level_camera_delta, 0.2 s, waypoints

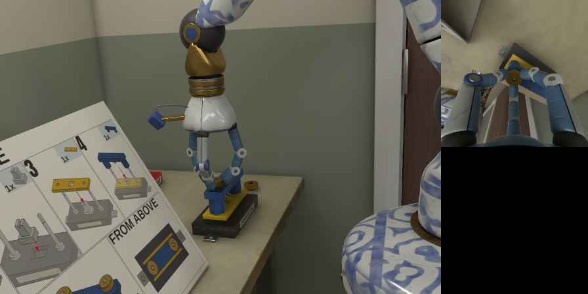R -34 308 847, 0 100 -1, 28 1 96, 24, tips 0 -20 145, 17 10 145, -18 9 145. Base. Camera 408, -2 29 96, 100 7 0

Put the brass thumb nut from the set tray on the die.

R500501500500558499485t500512495i486491493m515493493 B500500500
